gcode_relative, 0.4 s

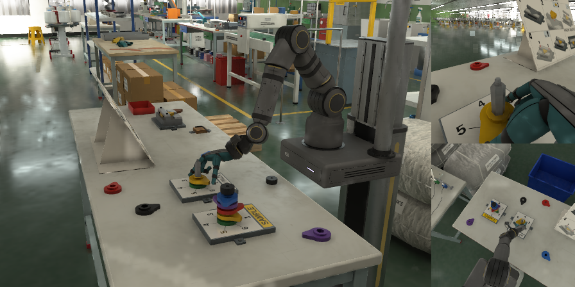R 535 67 44, 60 35 -72, 50 -87 -1, 57, tips 12 -8 104, 12 87 105, 5 36 62. Base. Camera 942 1252 585, -34 -88 -32, -93 36 0

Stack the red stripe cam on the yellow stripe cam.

G91 G1 X-19.1 Y-11.7 Z23.5 A0.0 B0.0 C0.0 S56.4
